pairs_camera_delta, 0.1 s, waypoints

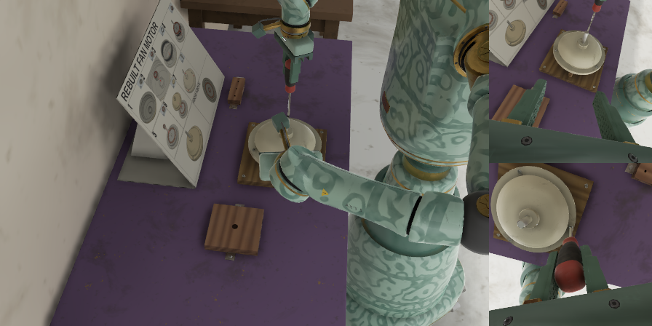R 112 -217 1401, -1 68 73, -39 -68 63, 26. L 80 -8 1143, -3 -12 99, 100 -4 3, 60. Base. Camera 1090, 0 -68 -73

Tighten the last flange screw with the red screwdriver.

R: position x=+0 y=-2 z=+4 rotation rx=-0.5 ry=+35.9 rz=+38.5 grip=-26 | L: position x=+0 y=+0 z=+0 rotation rx=-0.2 ry=+0.4 rz=-0.2 | base forward=+0 left=-1 turn_left=+0.1
